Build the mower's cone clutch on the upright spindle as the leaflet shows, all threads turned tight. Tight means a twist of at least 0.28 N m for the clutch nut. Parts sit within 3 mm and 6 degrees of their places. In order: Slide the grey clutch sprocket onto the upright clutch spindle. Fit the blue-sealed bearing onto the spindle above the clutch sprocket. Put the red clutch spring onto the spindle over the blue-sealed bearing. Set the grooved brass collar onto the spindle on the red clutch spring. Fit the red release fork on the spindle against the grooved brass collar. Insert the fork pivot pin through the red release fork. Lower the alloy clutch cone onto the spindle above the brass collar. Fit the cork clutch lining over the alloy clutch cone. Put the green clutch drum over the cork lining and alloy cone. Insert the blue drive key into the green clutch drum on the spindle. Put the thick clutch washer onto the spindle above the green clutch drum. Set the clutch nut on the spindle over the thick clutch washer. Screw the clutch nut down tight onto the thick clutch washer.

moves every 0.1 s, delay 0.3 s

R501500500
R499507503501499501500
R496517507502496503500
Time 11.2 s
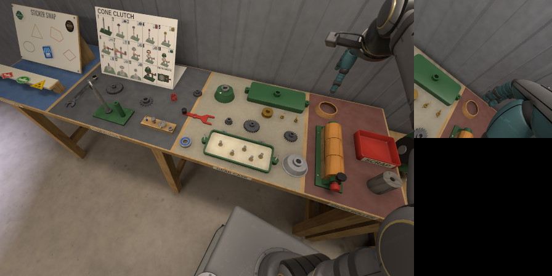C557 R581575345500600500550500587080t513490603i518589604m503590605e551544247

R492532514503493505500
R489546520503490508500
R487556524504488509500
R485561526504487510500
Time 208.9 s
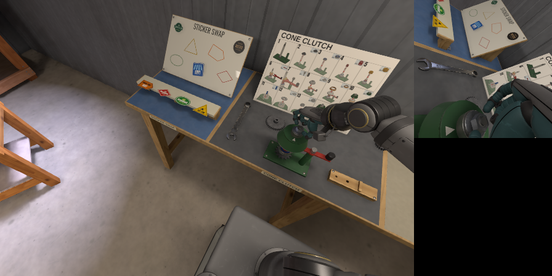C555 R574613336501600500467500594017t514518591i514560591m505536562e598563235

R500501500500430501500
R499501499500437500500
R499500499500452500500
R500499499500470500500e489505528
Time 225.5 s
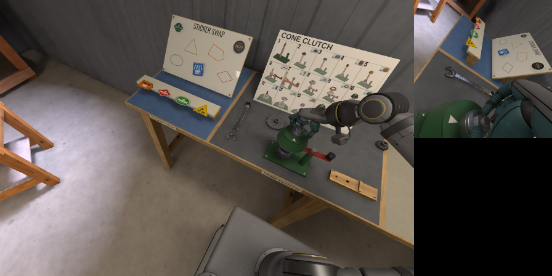C555 R574615336500600500441500580010t515523591i515554592m506537562e607576240

Rt500505498i501492496m500500499
Rt501511495i503486493m500500497
R501500500500502501500t501516492i503483489
R501499499500513501500i502484490m500500497
R500499499500527500500t502516492i500483489m500500497e485474484
R501499499500542500500
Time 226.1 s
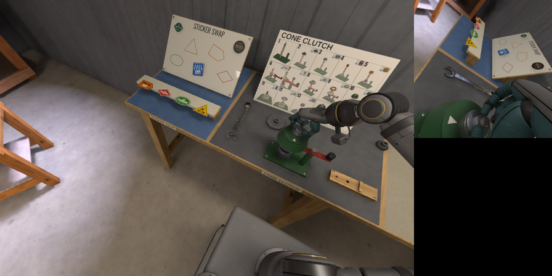C557 R572618335500600500439500579007t515525590i518552592m506537560e607579240

R501499500500552500500m500500497
R502499499500558500500
R501500499501559500500
R501500499501555500500m500500498
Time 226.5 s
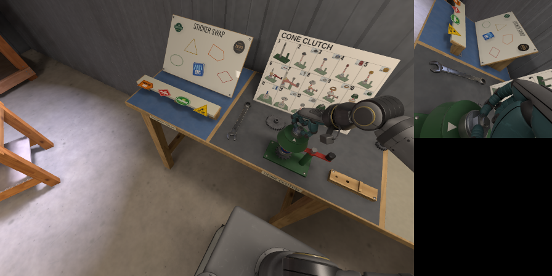C557 R572618335500600500466500594007t514525591i515552593m506537557e604573236

R501501499501550500500
R501501498500547501500
R501501498500545500500m500501498
R501501498500545500500
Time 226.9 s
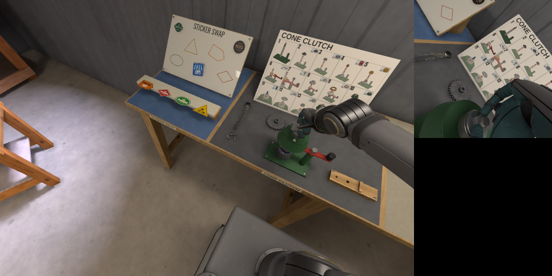C557 R572617335500600500529500596007t515525591i515552593m506537555e581552233

R501501498500544500500
R501501497500544500500
R501501497500542500500
R501501497500531500500
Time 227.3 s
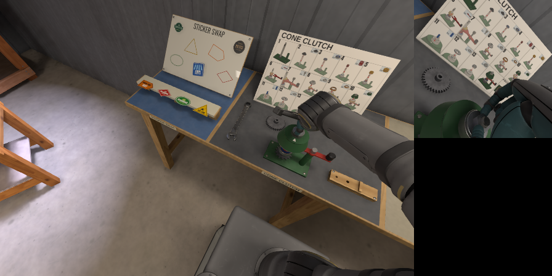C557 R572617335500600500571500570007t513525591i515552593m506538553e562545240

R501501497500519500500
Rt508516492
R501501496500504500500
hold
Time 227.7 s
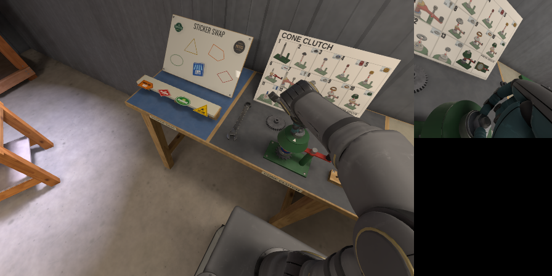C557 R573617335500600500593500536007t510525590i516552593m506538552e546544248

hold
hold
Rt502509496i501490495
Rt498500500i500499500
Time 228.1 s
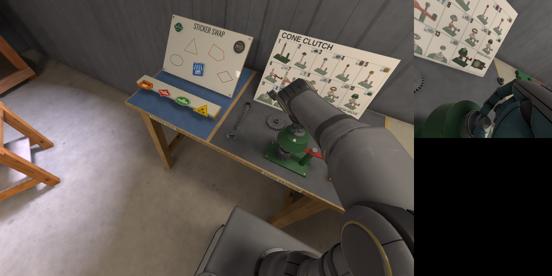C557 R572617336501600501594499533008t512525591i516552593m506538552e543545250

R501500496t498499500i500501500
Rt498498500i500502500
Rt499497500i500502500
Rt499497500i500502500
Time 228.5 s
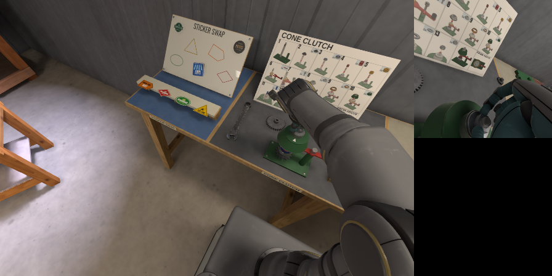C557 R572617335501600500595499532008t513524591i516553593m506538552e543545250

Rt500492501i499509499m500499504
Rt501495499i498509498m500498506
Rt502497499i497507498m500499507
R501500500t502500499i498501499m500500506
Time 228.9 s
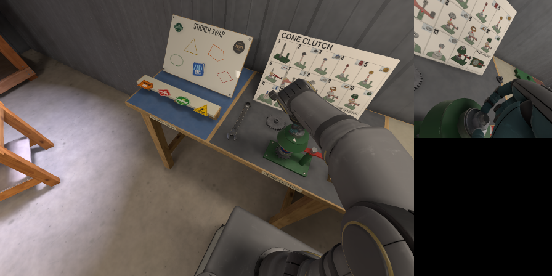C557 R573617335501600500595499532013t511521591i516556593m506538552e544545250

hold
Rm500500503
R501495500
R501488500i500499500
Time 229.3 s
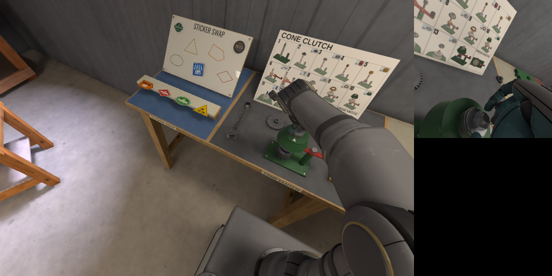C557 R573618335500600500595500532020t513517590i514563591m506537560e544545250

R501482500500498500500
R501481499500496500500
R501481498500491500500
R500479495500485500500
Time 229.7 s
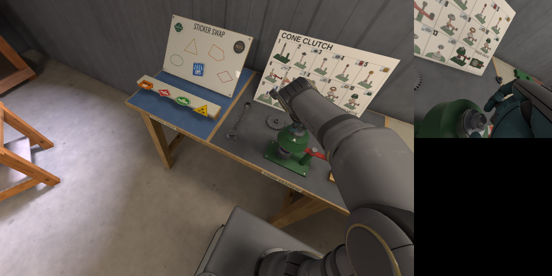C557 R573616335500600500595500532020t513517590i514562591m506537562e544545250

R499477492500480500500e550503473
R498475489500477500500
R499474487500476500500
R498473486500475500500
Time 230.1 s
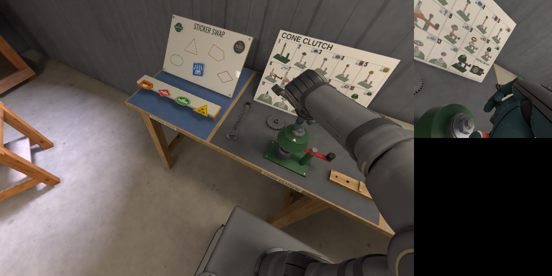C557 R572610334501600500592499540019t513517590i514562591m506537562e553544245

R498474485500475500500
R497474485500475500500
R497475485500476500500
R497476485500477500500
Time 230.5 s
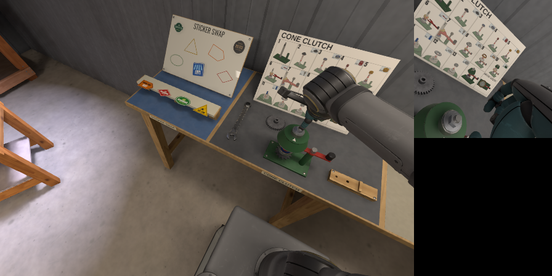C557 R571601330500600500576500565019t513517590i514562591m506537562e570547236

R498479487500480500500
R499484490500484500500
R499489493500489500500
hold
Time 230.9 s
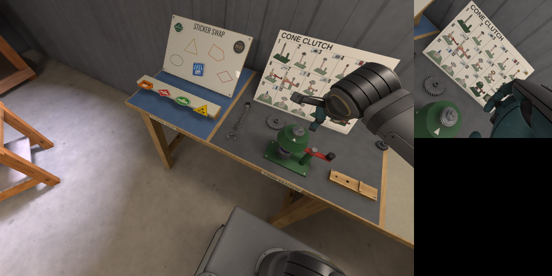C555 R571590326500600501557499582019t513517590i514562591m506537562e581550229

hold
hold
hold
hold
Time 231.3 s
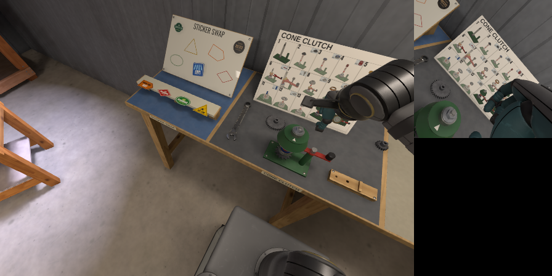C555 R571586324501600501547499588019t513517590i514562591m506537562e586554226

hold
hold
hold
hold
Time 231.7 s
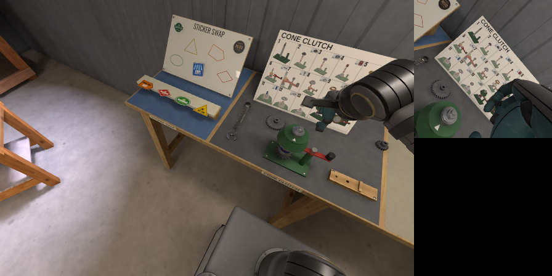C555 R571586324500600501546499589019t513517590i514562591m506537562e586554226

hold
hold
hold
hold
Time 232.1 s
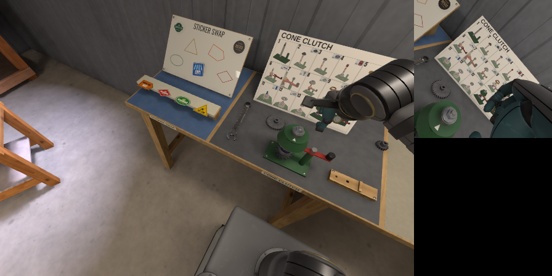C555 R571586324500600501546499589019t513517590i514562591m506537562e586554226

done
